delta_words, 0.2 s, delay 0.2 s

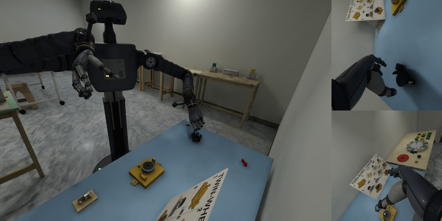R -185 134 448, 76 60 -26, -40 11 -91, 96, tips 15 -12 123, 21 106 124, 4 106 125, -13 107 122, -28 104 102. L 215 477 734, 47 88 -7, 15 0 99, 52, tips 15 -1 124, 15 -92 126, 6 -43 74, -10 -40 66, -22 -39 60. Base. Camera 549, 2 44 90, 100 -5 0

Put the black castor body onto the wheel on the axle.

R right 0 L right 9 down 9 away 8 tipleft 1 open 1t500500500i500500500m500500500r500500500l501500500 B500500500
